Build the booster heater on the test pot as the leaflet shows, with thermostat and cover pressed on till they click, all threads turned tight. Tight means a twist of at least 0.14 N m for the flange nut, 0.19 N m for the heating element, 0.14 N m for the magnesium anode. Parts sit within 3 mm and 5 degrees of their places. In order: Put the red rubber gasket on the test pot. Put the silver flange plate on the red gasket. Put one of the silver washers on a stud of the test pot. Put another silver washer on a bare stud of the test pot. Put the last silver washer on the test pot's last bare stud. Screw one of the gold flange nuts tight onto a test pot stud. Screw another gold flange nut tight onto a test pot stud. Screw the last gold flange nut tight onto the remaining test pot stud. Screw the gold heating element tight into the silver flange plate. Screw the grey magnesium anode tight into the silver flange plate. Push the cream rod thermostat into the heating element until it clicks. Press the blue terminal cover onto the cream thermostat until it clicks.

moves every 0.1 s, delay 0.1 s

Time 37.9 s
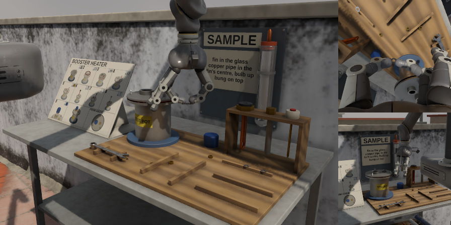C515 R508552477501600501402501482007t500482658i530601673m500512660r470609669e477417410

R457484529500490501500
R460489527
R471499520
R484507511
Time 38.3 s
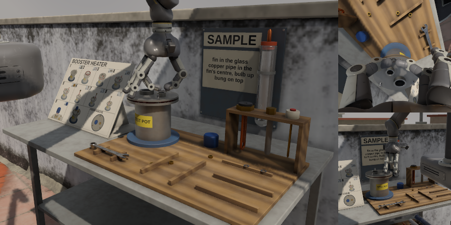C515 R491548488500600500404500473007t500482658i530601673m500512660r470610669e470415415

R494508504
hold
hold
hold
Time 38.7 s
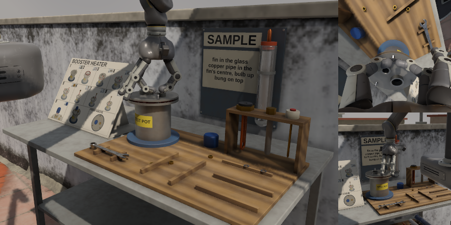C515 R489550490500600501404500473007t500482658i530601673m500512660r470610669e470416417

R501503500
R502505500499499500500
R501506500
R500506500
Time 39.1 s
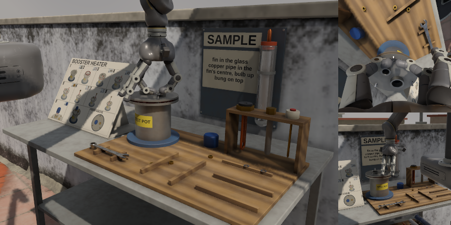C515 R489551490500600500404500473007t500482658i530601673m500512660r470610669e471417418

hold
hold
hold
R500504499
R500507499
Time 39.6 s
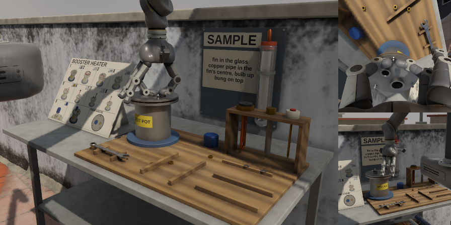C515 R489552490500600500404500472007t500482658i530601673m500512660r470610669e471418418

R500506500
hold
hold
hold
